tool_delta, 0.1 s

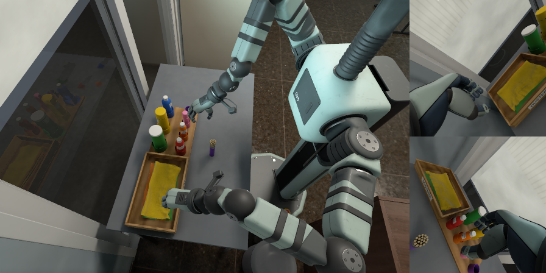R -4 751 515, -1 100 0, -98 -1 -20, 48, tips 13 9 105, 18 69 105, 3 70 105, -10 70 102. L -76 714 179, -14 99 4, 97 14 -19, 24, tips 12 -21 104, 17 -58 105, 3 -58 105, -10 -58 102. Base. Camera 971, 1 87 50, 100 -1 0

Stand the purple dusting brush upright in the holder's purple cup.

R529482500500500495500t500500500i500500500m500500500r500501500 L500500500500500500501t501501501i500499500m500499501r500501500 B500500500
